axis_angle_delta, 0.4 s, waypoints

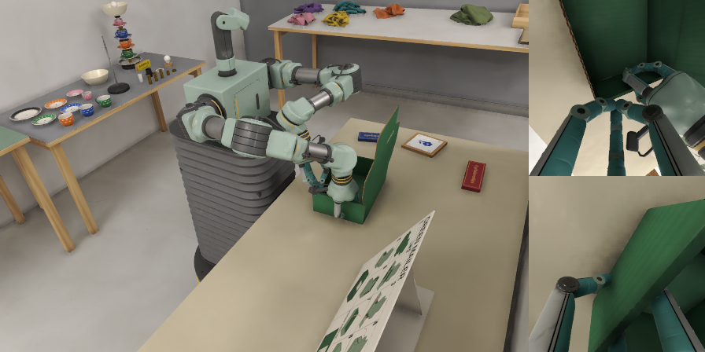R 527 -116 26, -1 17 -98, -4 98 17, 3, tips 0 -16 143, 6 4 142, -4 4 142. L 442 -126 111, 42 -9 -90, 85 40 35, 0, tips 0 6 146, 7 -5 146, -7 -5 146. Base. Camera 904 -1035 878, -49 66 -58, 84 54 -8

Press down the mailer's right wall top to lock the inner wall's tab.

right position: 0.0 0.0 -0.1; rotation: -1.00 -0.08 0.00 0.7; gripper: 1.3; thumb: 0.0 1.9 -1.1; index: -2.3 -1.4 -2.0; middle: 2.3 -1.5 -1.9
left position: -0.1 0.2 -2.2; rotation: 0.14 0.13 0.98 0.5; thumb: 0.0 -0.3 -0.2; index: -0.3 0.2 -0.2; middle: 0.3 0.2 -0.2
